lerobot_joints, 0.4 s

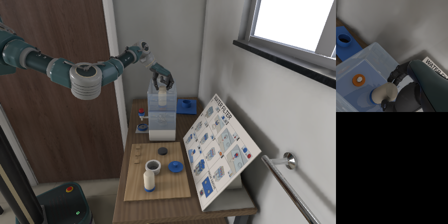R joints 58 45 -52 84 36 -79 55, 669 -295 264, 0 -1 -100, 90 -44 0, 37, tips 16 21 125, 23 73 125, 6 72 125, -9 41 57, -22 40 52. Torso joints 795. Base. Camera 138 -1043 628, 53 70 -49, 80 -60 0
{"j1.pos": 57.8, "j2.pos": 45.0, "j3.pos": -52.2, "j4.pos": 83.6, "j5.pos": 35.5, "j6.pos": -78.8, "j7.pos": 55.1, "grip.pos": 38, "thumb_x.pos": 16.0, "thumb_y.pos": 20.6, "thumb_z.pos": 124.5, "index_x.pos": 23.5, "index_y.pos": 72.5, "index_z.pos": 125.3, "middle_x.pos": 5.8, "middle_y.pos": 72.5, "middle_z.pos": 125.1, "ring_x.pos": -9.1, "ring_y.pos": 40.8, "ring_z.pos": 56.7, "little_x.pos": -21.6, "little_y.pos": 39.9, "little_z.pos": 52.3, "t1.pos": 795.1, "forward.pos": 0.0, "left.pos": 0.0, "turn_left.pos": 0.0}

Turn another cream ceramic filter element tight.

{"j1.pos": 57.6, "j2.pos": 49.7, "j3.pos": -49.5, "j4.pos": 76.2, "j5.pos": 67.2, "j6.pos": -61.5, "j7.pos": -1.3, "grip.pos": 43, "thumb_x.pos": 15.0, "thumb_y.pos": 19.8, "thumb_z.pos": 124.5, "index_x.pos": 23.5, "index_y.pos": 74.0, "index_z.pos": 125.2, "middle_x.pos": 5.8, "middle_y.pos": 75.6, "middle_z.pos": 125.1, "ring_x.pos": -9.5, "ring_y.pos": 40.2, "ring_z.pos": 60.0, "little_x.pos": -21.0, "little_y.pos": 39.3, "little_z.pos": 55.5, "t1.pos": 795.1, "forward.pos": 0.0, "left.pos": 0.1, "turn_left.pos": 0.0}
